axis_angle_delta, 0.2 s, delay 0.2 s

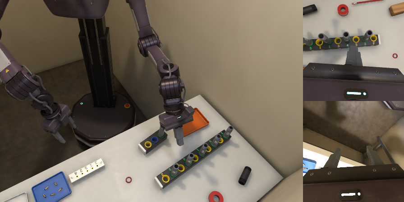R 548 0 35, 8 23 -97, -94 34 0, 66. L 627 450 140, 51 25 -82, 44 -90 0, 0. Camera 1006 301 820, -64 5 -77, -1 100 7

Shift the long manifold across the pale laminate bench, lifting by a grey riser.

right position: 0.0 0.0 0.0
left position: -2.6 5.8 -0.4; rotation: -0.01 0.01 1.00 14.2; gripper: 4.0
